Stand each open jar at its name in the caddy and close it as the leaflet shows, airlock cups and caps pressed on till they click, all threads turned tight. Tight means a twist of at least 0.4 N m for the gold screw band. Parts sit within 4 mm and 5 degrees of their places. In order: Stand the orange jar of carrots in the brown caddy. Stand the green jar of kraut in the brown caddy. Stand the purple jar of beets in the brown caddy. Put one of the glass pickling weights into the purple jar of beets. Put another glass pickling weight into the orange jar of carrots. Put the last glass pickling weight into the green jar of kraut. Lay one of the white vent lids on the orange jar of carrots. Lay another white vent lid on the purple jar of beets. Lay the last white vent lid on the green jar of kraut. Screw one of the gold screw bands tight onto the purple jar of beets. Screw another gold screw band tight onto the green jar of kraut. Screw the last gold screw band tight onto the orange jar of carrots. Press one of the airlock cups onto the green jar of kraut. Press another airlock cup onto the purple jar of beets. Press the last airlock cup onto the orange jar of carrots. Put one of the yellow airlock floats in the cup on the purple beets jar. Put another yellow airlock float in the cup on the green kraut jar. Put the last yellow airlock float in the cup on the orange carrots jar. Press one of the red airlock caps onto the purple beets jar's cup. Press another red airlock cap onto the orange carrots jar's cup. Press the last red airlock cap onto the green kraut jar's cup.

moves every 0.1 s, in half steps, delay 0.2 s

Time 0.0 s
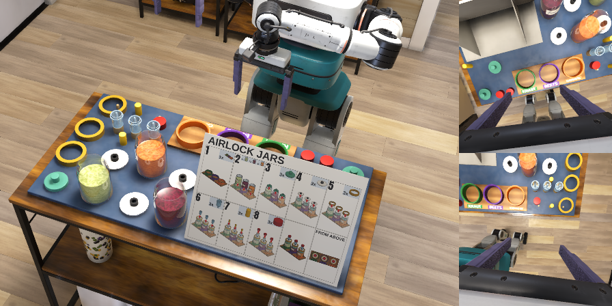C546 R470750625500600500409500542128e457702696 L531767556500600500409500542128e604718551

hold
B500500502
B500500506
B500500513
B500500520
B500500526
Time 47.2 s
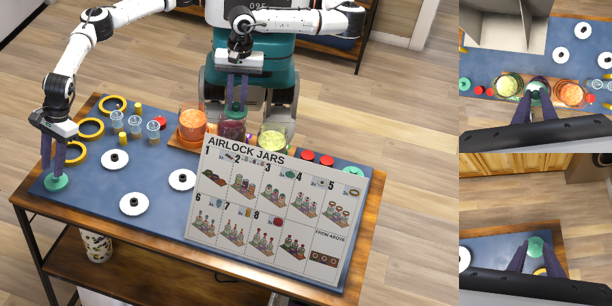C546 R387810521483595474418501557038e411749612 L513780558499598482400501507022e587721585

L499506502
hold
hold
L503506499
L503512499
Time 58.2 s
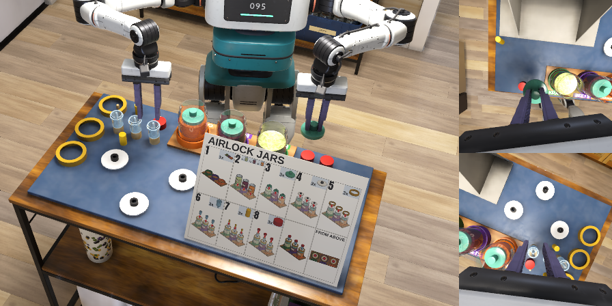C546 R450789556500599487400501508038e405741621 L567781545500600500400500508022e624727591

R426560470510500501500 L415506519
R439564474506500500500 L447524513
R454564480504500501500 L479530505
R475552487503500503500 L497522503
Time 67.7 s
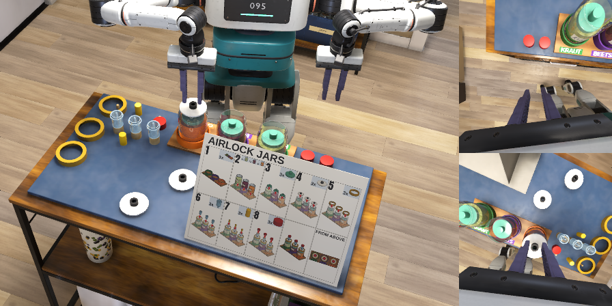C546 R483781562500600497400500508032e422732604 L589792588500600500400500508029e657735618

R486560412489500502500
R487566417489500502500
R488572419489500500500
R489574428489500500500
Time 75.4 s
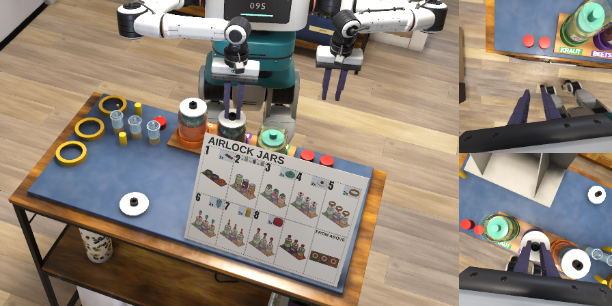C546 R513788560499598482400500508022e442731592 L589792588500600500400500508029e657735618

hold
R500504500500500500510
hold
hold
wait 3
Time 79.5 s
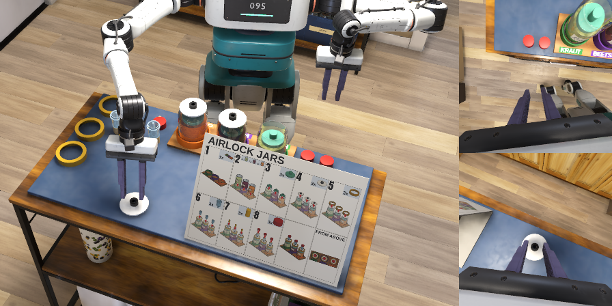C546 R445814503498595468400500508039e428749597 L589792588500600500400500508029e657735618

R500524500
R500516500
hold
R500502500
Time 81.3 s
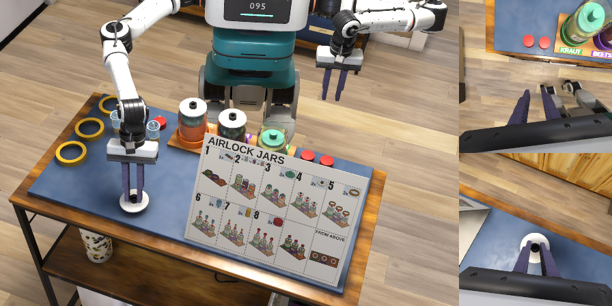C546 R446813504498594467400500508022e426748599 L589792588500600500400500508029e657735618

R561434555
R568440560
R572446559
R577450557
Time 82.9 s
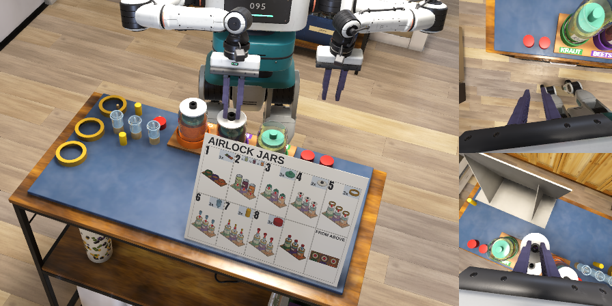C546 R514773545497594467400500508022e447724592 L589792588500600500400500508029e657736618

R592522509
R575536505
R545540503
R517536500
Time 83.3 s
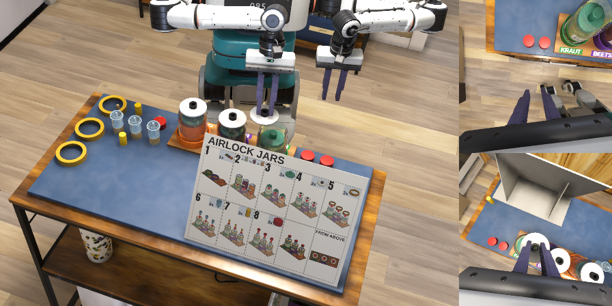C546 R539776548497594467400500508022e470724588 L589792588500600500400500508029e657735618

R503524499
R498510499
hold
hold
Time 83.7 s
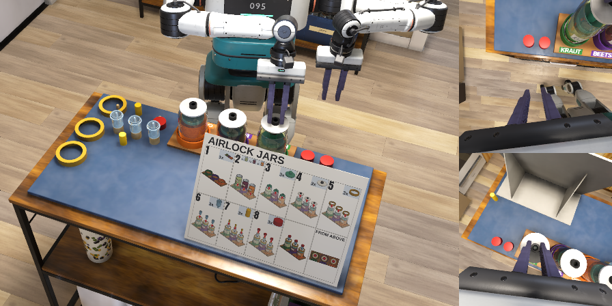C546 R543782548498594467400500508022e472726588 L589792588500600500400500508029e657736618

R499504502
R499510502502500501500
R497516501
R500520500
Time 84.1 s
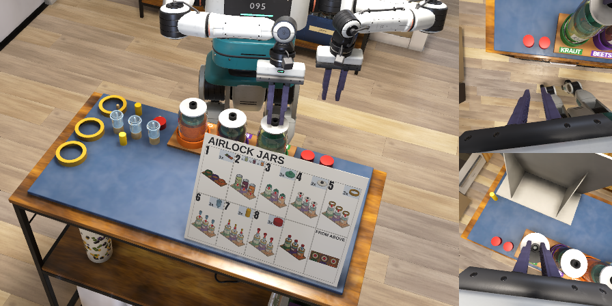C546 R543783549498595468400500508022e471727587 L589792588500600500400500508029e657736618

R500520500
R500516500
R500510500
hold
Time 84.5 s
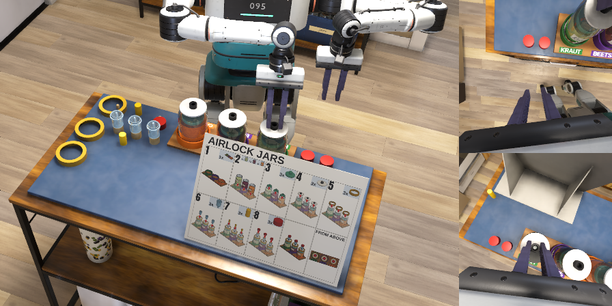C546 R543787549498595468400500508022e471728587 L589792588500600500400500508029e657736618

hold
R499502502500500500510
R499502502500500500509
hold
hold
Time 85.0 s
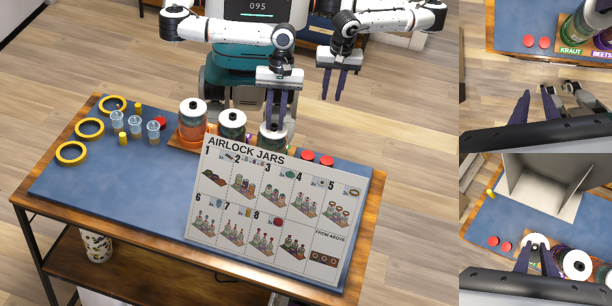C546 R543788549498594467400500508022e471729587 L589792588500600500400500508029e657736618

hold
hold
R501496498 L496498499
R500486500 L489496496497502501500
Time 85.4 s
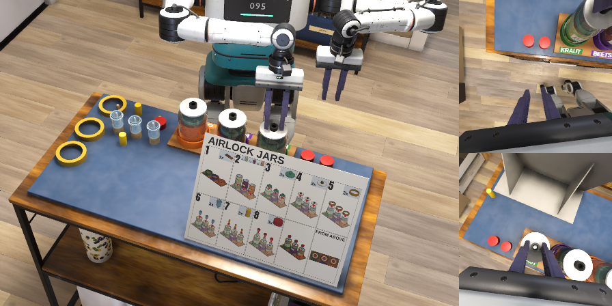C546 R543788549498595468400500508031e471729587 L589792588500600500400500508029e657736618

R496472501 L472492490493502502540
R484456498502500501500 L449486482488504504540
R457456495503504499540 L426480474485508505540
R424470492505508498540 L410474466481510506540
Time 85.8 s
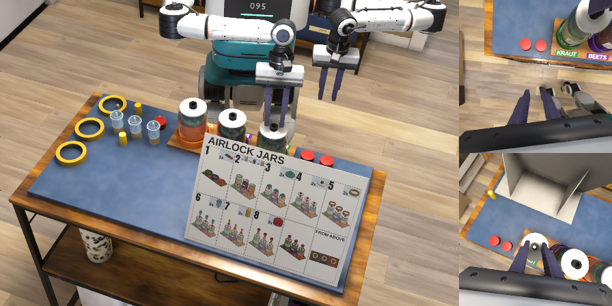C546 R541782549497595468400500508031e470726588 L582790586499600495401499510029e653734614

R399488492508510496540 L400472465479510505540e438468442
R391498496508510496540 L398474464478510507540e433466449
R390506499508510496540 L402476465478510507538
R389510501507510498540 L403476463476510507500
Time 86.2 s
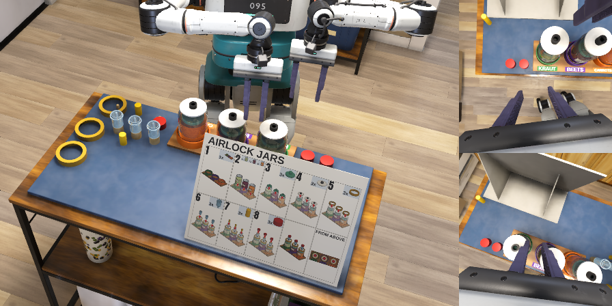C546 R524778547498596472401502514042e458725589 L564785579495598482401498517069e643729604

R390512506507512498533 L400476465476510507500
R391514508508512496500 L400478465476510507500
R390516510510512497500 L401480463475510506500
R392518513509512499500 L401484463475508506500e419478478
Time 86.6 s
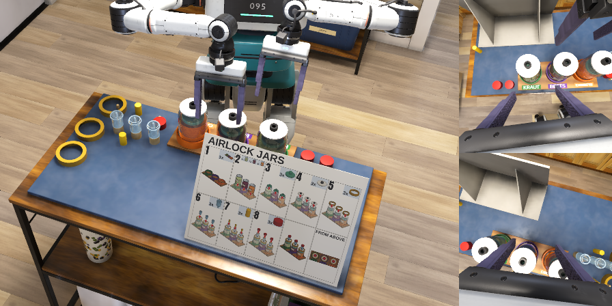C546 R496781548499597477403504523105e432731597 L539779570488593464403497526104e622722592

R393520515507512498500 L404490466475508506500
R394522518507510498500 L411498469475508506500
R395522522509510499500 L435510475481506506500
R394522524509512499500 L467520486490502503500
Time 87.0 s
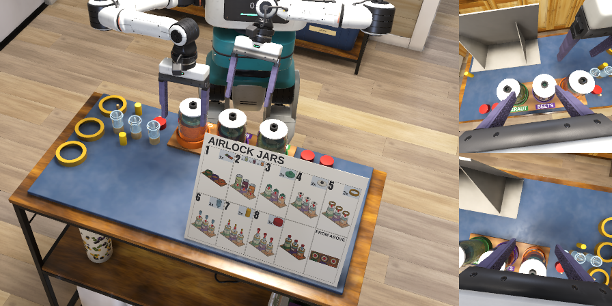C546 R472785551499599483405505531105e416735609 L518777563482584448405500532104e604719587

R396524525506512500500 L489520494495500502500
R396526529506512500500e456510565 L497514497
R398528532507512498500
R399528534507512498500
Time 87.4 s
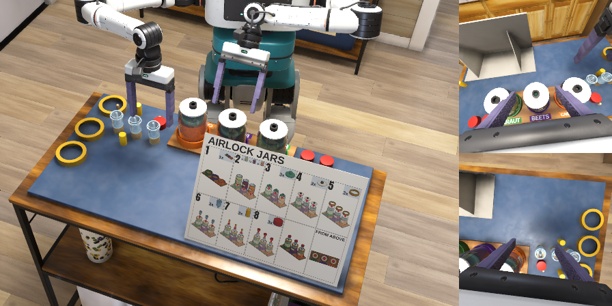C546 R449791557499599489408504540105e405739623 L513781561481581444406500533104e600721586

R400532537508512501500 L502500501
R401534539508512501500
R403536540506510500500
R404540543506510500500
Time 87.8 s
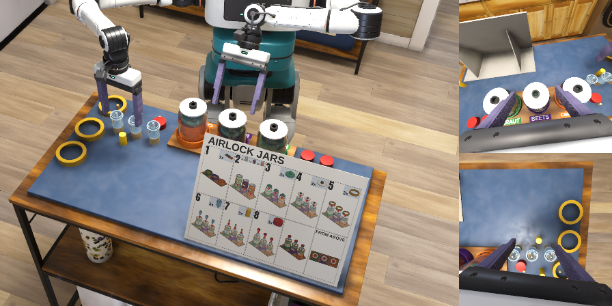C546 R427798565500600494412503548105e398743637 L513781561480581444406500533104e600721586

R411544543506510500500
R422548540506510500500
R441546530506508502500
R467540516
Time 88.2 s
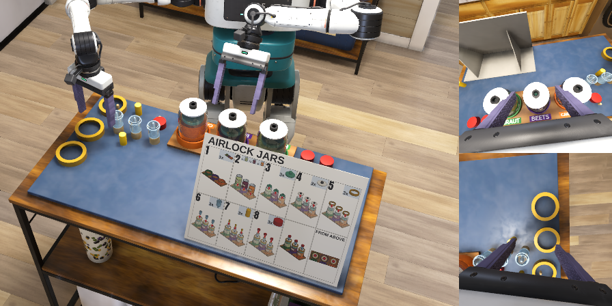C546 R407807574500600499416501555105e394746648 L513781561480581444406500533104e600721586

R487530508
R497516503
R500506500
hold
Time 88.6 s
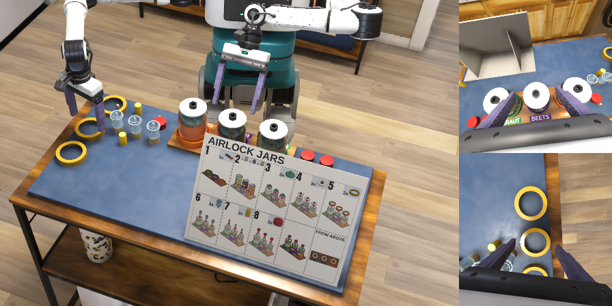C546 R402814576500600500417499556105e394747651 L513781561480581444406500533104e600721586

hold
R503504499 L500508500
R502512501501502498500 L500520500496500501500
R502528501 L500540500490500503500
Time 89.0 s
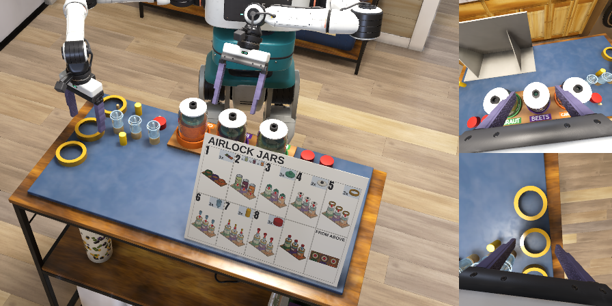C546 R402815576499600500417499556105e394747651 L513782561480581444406500533104e600721586

R502540501 L500558500488500504500e494524492
R500536500498500499500 L500568500485500505500e493530489
R500524500 L500570500483500507500e485538488
R500514500 L499570502483502505500
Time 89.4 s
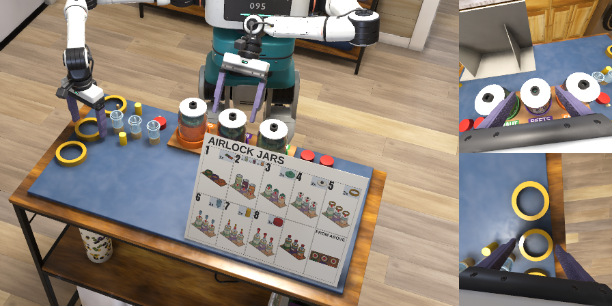C546 R403822576500600500418500557105e394748651 L513793560478575437406500533104e599727584

R500506500500500500471 L501566503485502505500
L501554503490500505500
R500500500 L499538502492500504500
L500520500495500502500
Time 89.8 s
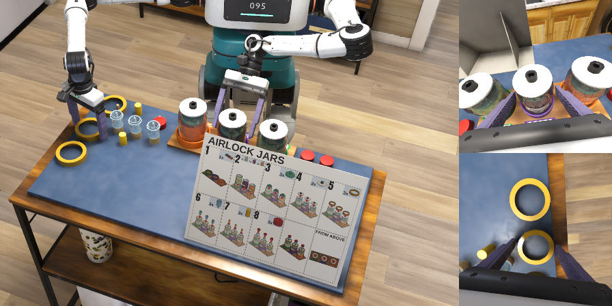C546 R403824576501600500418500557094e394748651 L513808561475567430406500534104e595737581

L501510498
hold
hold
L500500500498500499473
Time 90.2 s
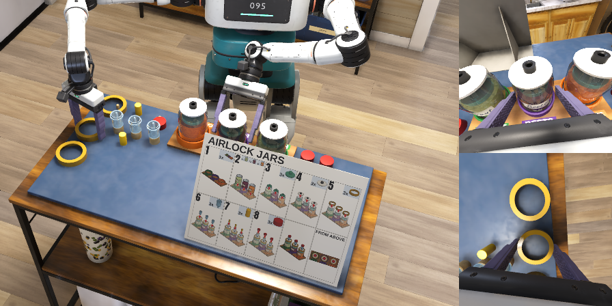C546 R403824576501600500418500557089e394748651 L513811561474565428406500534104e595740581

hold
hold
hold
hold
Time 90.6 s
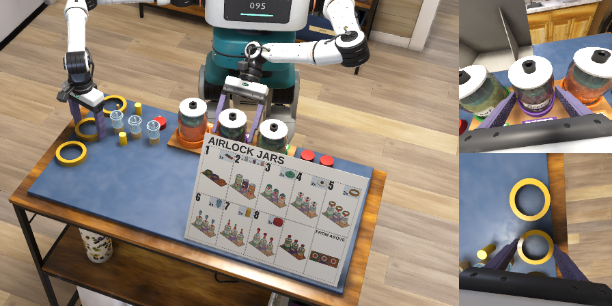C546 R403824576501600500418500557089e394748651 L513811561474564428406500534091e594740581

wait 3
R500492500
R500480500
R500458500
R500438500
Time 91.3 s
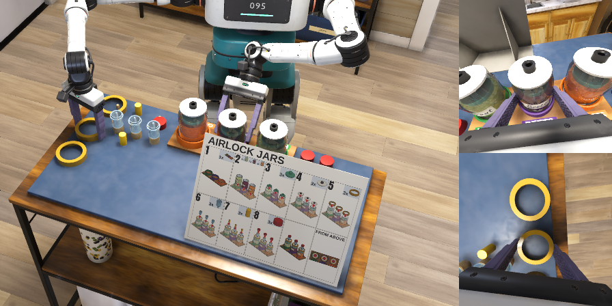C546 R403822576501600500418501557089e394748651 L513811561474564428406500534089e594740581

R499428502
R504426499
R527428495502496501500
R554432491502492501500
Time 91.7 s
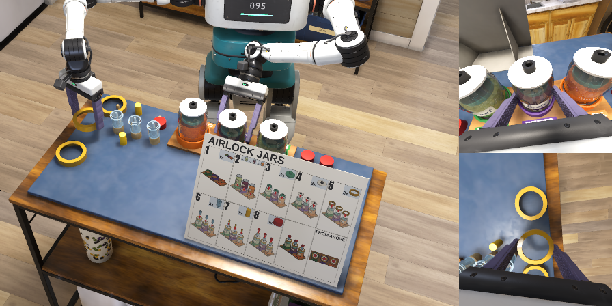C546 R403811576500600499418501557089e394747651 L513811561474564428406500534089e594740581

R579440487500488500500e508482465
R592450486500488500500e511480457
R596456485500488500500e514482450 Le497494501
R599460484501486498500e517484445
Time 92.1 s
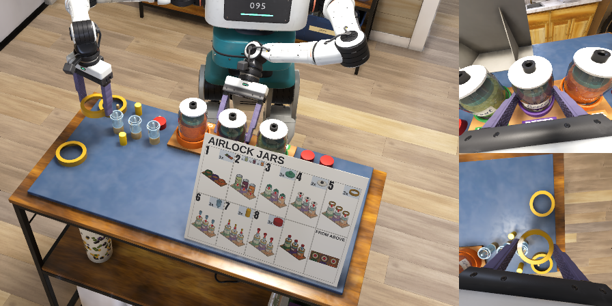C546 R413796575500600500415500552089e395744646 L513811561474564428406500534089e594740581

R602464483501486498500e521482442
R603468483501486498500e526480439
R603472483501486498500e534476434
R603472483501486498500
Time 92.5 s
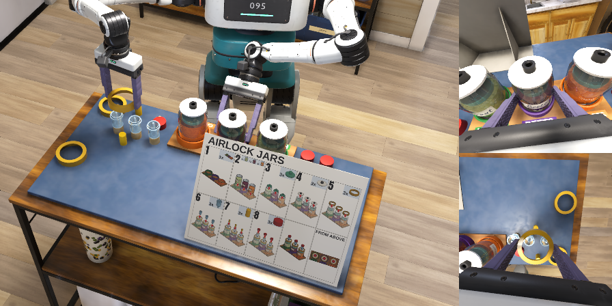C546 R438785571500600500409500542089e401739630 L513811561474564428406500534089e594739581

R605474484501486498500
R605476484500486500500
R605478484498484499500e555466441
R606480482499484497500e558456449
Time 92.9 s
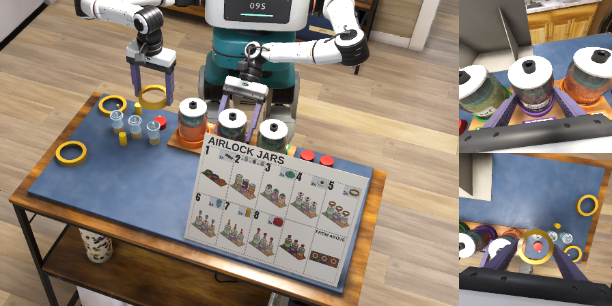C546 R459780568500600500406500533089e408735618 L513811561474564428406500534089e594739581

R605484484501486498500e565464449
R606486482501486498500
R606492482498486499500
R606496482498486499500
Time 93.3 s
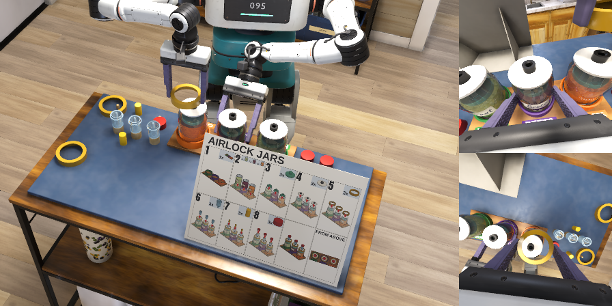C546 R485775564500600501402500521089e427726602 L513811561474564428406500533089e594739581

R599508484499486497500
R586520486499488497500
R554528491
R525528496498496499500
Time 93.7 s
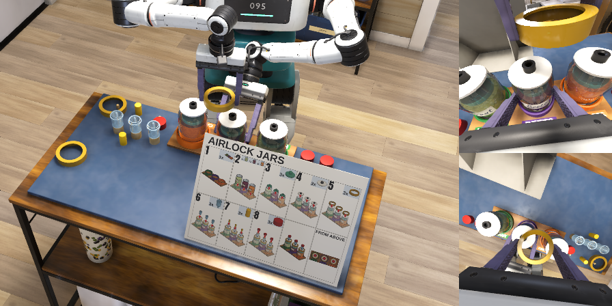C546 R508776561500600501401500510089e444725593 L513811561474564428406500533089e594739581

R505520498
R500510500
hold
hold
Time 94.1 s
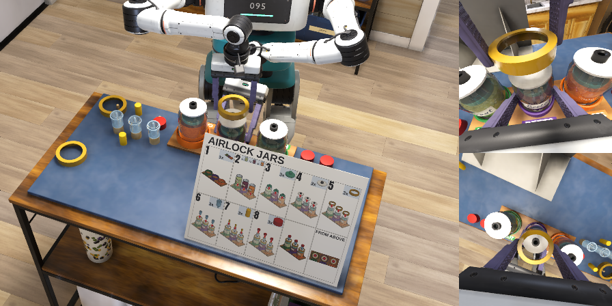C546 R513781560500600500400500507089e446727592 L513811561474564428406500534089e594739581

hold
R498506499
R498514499
R499526502
R499536502
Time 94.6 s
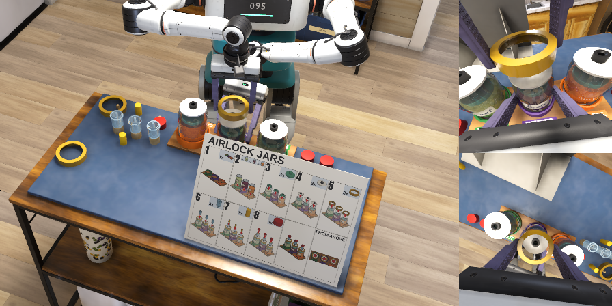C546 R513782560500600500400500507089e446727592 L513811561474564428406500534089e594739581

R499534502e496508499
R499522502
R500516500
R500516500502500501500
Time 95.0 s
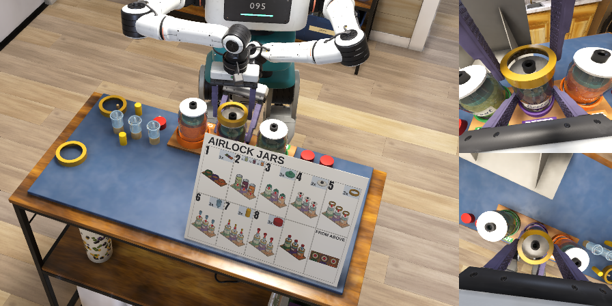C546 R513788560500600500400500508089e445730591 L513811561474564428406500534089e594739581

R500512500
R500506500
hold
hold
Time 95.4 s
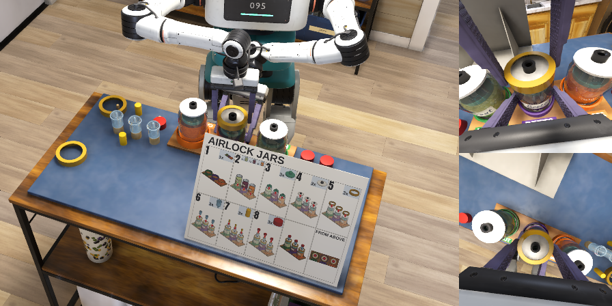C546 R513791560500600500400500508089e445731591 L513811561474564428406500534089e594739581

R500504500500526500500
R500504500500554500500
R500504500500578500500
R500504500500596500500
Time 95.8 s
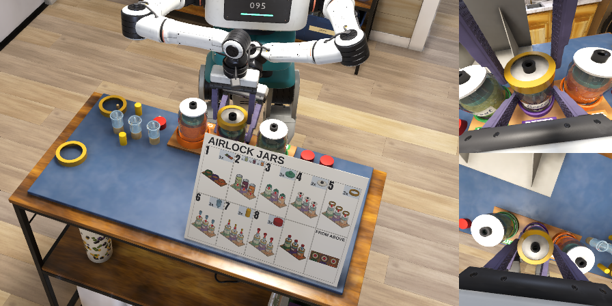C546 R513791560500600500404500527089e445731591 L513811561474564428406500534089e594739581

R500504500500604500500
R500504500500604500500e501484504
R500504500500604500500
R500504500500606500500
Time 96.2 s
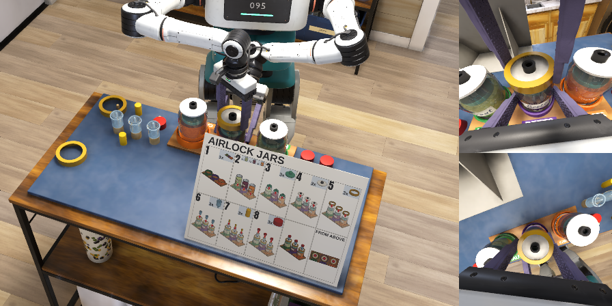C546 R513791560500600500440500580089e445729591 L513811561474564428406500534089e594739581

R500504500500606500500
R500504500500604500500
R500504500500604500500
R500504500500604500500e502482505
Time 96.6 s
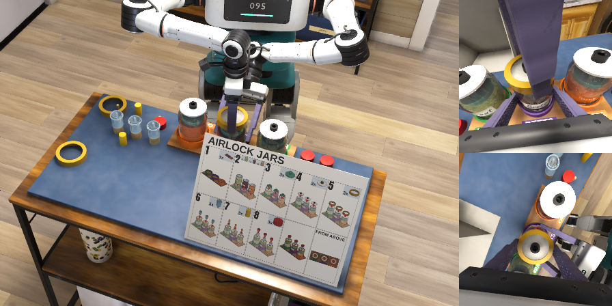C546 R513792560500600500516500599089e445726592 L513811561474564428406500534089e594739581

R500504500500606500500
R500504500502606501500
R500504500502604501500
R500504500500604500500
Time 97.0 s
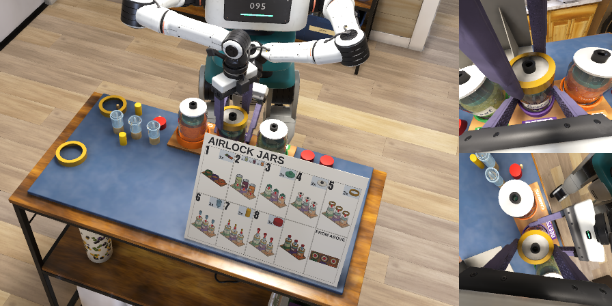C546 R513792560500600500587500549089e446722593 L513811561474564428406500534089e594739581

R500504500500606500500e504480506
R500504500500606500500
R500506500500604500500
R500506500500604500500
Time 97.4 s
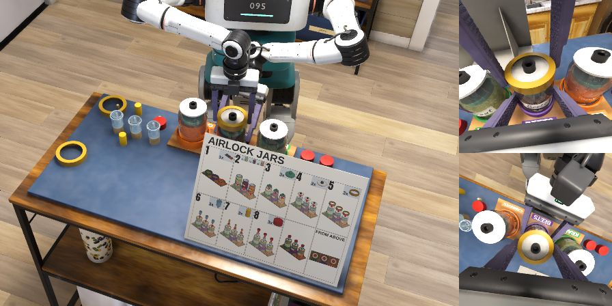C546 R513792560500600500598500482089e446719594 L513811561474564428406500534089e594739581

R500506500500606500500
R500506500500606500500e510476508
R500506500500604500500
R500506500500600500500
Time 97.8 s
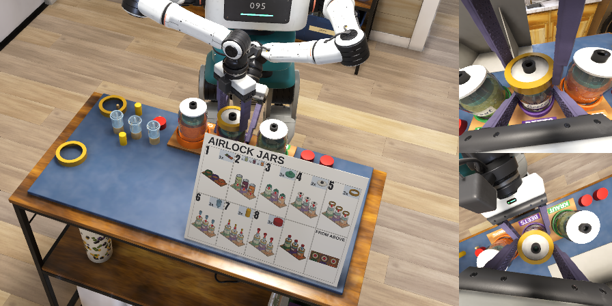C546 R513792560500600500547500412089e448714596 L513811561474564428406500534089e594739581

R500506500500578500500
R500504500500552500510
R500504500500526500508
hold
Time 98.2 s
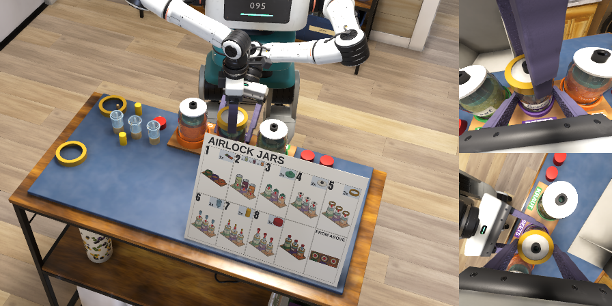C546 R513792560500600500490500400089e449710597 L513811561474564428406500534089e594739581

hold
hold
hold
R500500500500496500500
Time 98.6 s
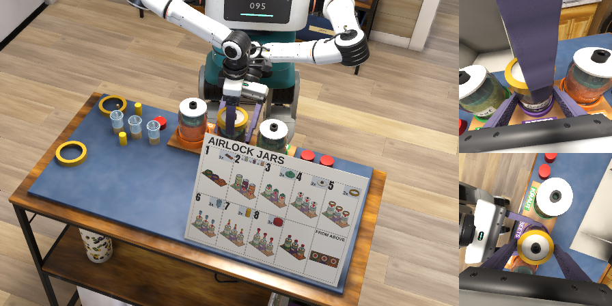C546 R513793560500600500487500401097e449710597 L513811561474564428406500534089e594739581

R500500500500476500500
R500500500500450500500
R500500500500426500500
R500500500500408500500
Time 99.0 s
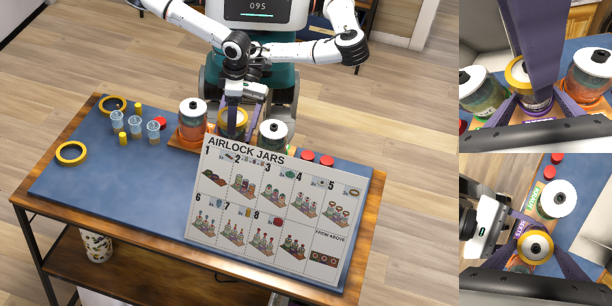C546 R513793560500600500500500400097e449711597 L513811561474564428406500534089e594739581

R500500500500400500500
R501500498500398500500
R500500500500400500500e495514496
R500500500500400500500
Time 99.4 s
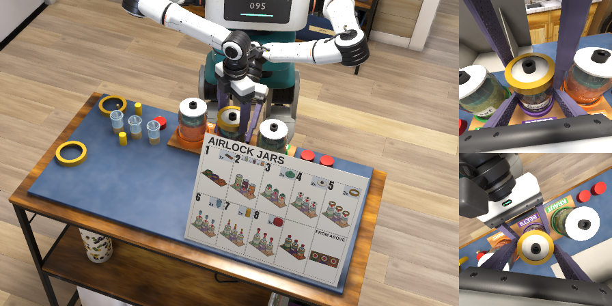C546 R513793560500600500565500424097e447715595 L513811561474564428406500534089e594739581

R499500502500398500500
R500500500500400500500
R500502500500400500500
R501500498501400498500
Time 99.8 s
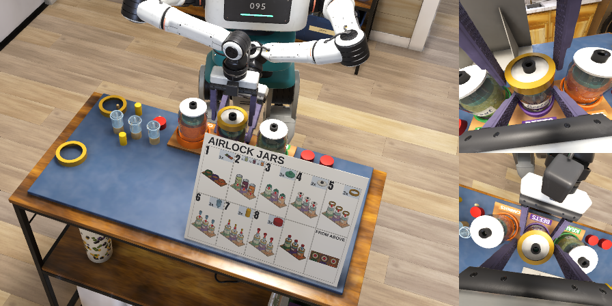C546 R513793560500600500600500501097e446720594 L513811561474564428406500534089e594739581

R500500500501400498500
R500500500500398500500e497510497
R499500502500398500500
R502500501500400500500
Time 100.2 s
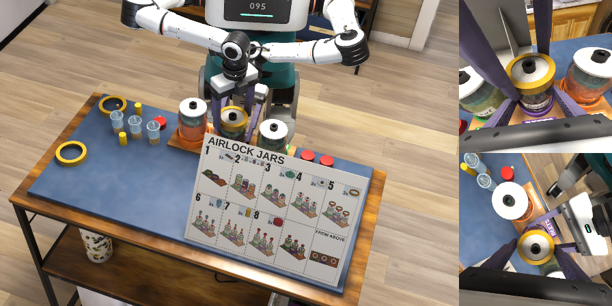C546 R513793560500600501570500571097e445724593 L513811561474564428406500534089e594739581

R500502500500400500500
R500500500500398500500
R500500500500400500500
R500500500500400500500e498508499
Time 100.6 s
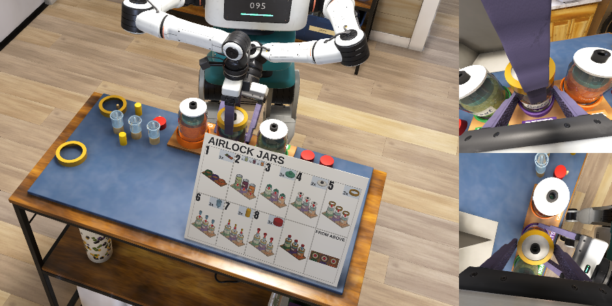C546 R513793560500600501510500599097e445726592 L513811561474564428406500534089e594739581

R500500500500398500500
R500500500500398500500
R500500500500400500500
R500500500500400500500
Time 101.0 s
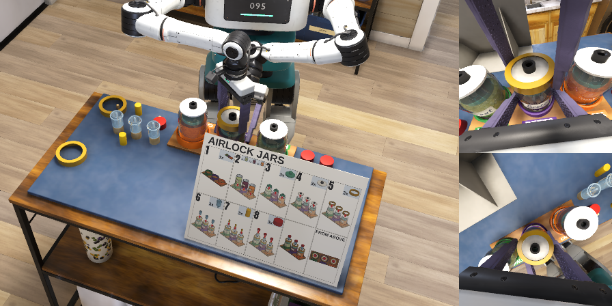C546 R513793560500600500430500571097e445730591 L513811561474564428406500534089e594739581

R500500500500400500500
R500500500500400500500e498506499
R500500500500400500500
R500500500500404500500
